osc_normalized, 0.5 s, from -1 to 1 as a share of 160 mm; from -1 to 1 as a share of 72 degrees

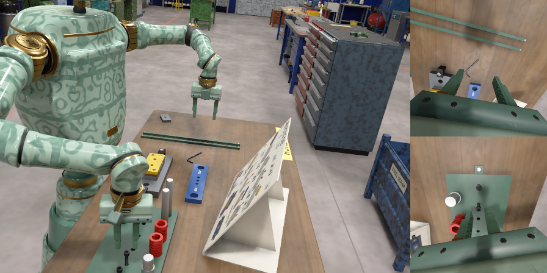R 440 -392 82, 0 0 -100, -88 -47 1, 27. L 382 269 164, 1 -2 -100, 97 25 0, 66. Base. Camera 786 -957 663, -28 87 -42, 94 34 9

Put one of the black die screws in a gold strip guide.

[0.003, -0.004, -0.124, 0.000, 0.000, 0.007, 0.52, 0.000, 0.000, 0.000, 0.000, 0.000, 0.000, -0.19, 0.000, 0.000, 0.000]
